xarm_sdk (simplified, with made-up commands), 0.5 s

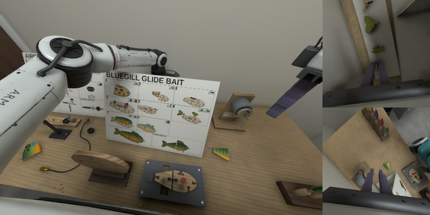R 400 -295 228, -1 0 -100, -69 72 0, 19. L 618 77 21, 7 -1 -100, -99 13 -7, 16. Base. Head 7 46. Camera 150 10 458, 69 8 -72, 12 -99 0
right.set_servo_cartesian([399.8, -294.9, 227.9, 179.9, -0.4, -136.1])
right.set_gripper_position(127)
left.set_servo_cartesian([618.1, 76.5, 21.0, -175.9, 0.1, -97.4])
left.set_gripper_position(107)
base.move(0.0, 0.0, 0.0)
head.move(6.9, 46.0)

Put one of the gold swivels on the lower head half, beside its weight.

right.set_servo_cartesian([399.8, -294.8, 228.1, 179.9, -0.4, -136.1])
left.set_servo_cartesian([618.1, 76.5, 25.6, -175.9, 0.2, -97.4])
left.set_gripper_position(1)
base.move(-0.1, 0.0, 0.0)
head.move(6.8, 46.1)
